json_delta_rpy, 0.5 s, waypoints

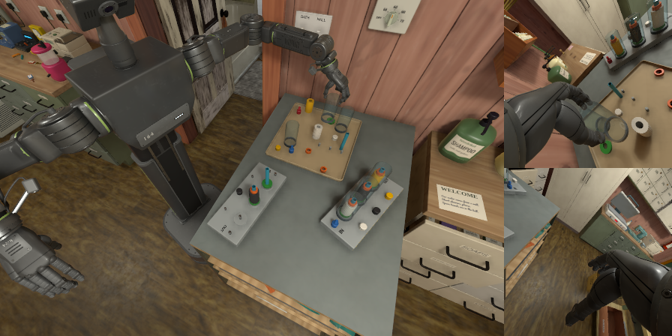R 323 -382 1174, 0 0 -100, 100 0 0, 81, tips 13 -10 103, 18 89 104, 3 90 105, -11 90 102, -24 88 86. L 421 575 1053, 0 0 -100, -99 -16 0, 50, tips 13 -5 105, 20 -68 105, 5 -68 105, -8 -34 51, -17 -33 47. Base. Camera 697 -198 1651, -41 41 -81, 75 67 -4

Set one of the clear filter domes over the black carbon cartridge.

{"right": {"position": {"x": 0.0, "y": -0.1, "z": 0.0}, "rotation": {"roll": 0.1, "pitch": 0.0, "yaw": 0.0}, "thumb": {"thumb_x": 0.0, "thumb_y": 0.1, "thumb_z": 0.0}}, "left": {"position": {"x": 0.5, "y": -98.5, "z": 82.0}, "rotation": {"roll": 0.1, "pitch": 0.0, "yaw": -10.1}, "grip": 0.43, "thumb": {"thumb_x": 1.1, "thumb_y": -22.8, "thumb_z": -2.8}, "index": {"index_x": -1.2, "index_y": 12.0, "index_z": -1.8}, "middle": {"middle_x": -0.2, "middle_y": 11.4, "middle_z": -2.6}, "ring": {"ring_x": -0.4, "ring_y": 0.1, "ring_z": -2.5}, "little": {"little_x": -0.2, "little_y": 0.0, "little_z": -2.4}}}
